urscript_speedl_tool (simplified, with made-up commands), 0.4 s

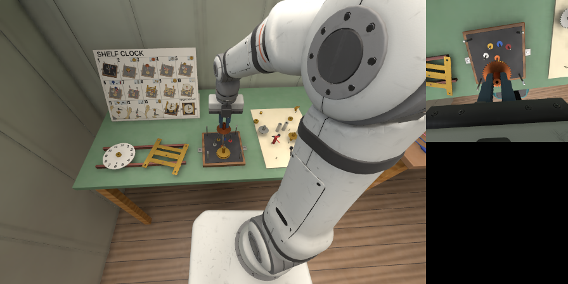R 42 467 439, 0 100 0, 100 0 0, 12. Camera 625, 0 80 60, 100 0 0

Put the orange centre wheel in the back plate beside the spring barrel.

speedl(in_tool([-0.001, 0.001, 0.031, -0.02, 0.02, 0.00]), a=5)
rq_move(255)
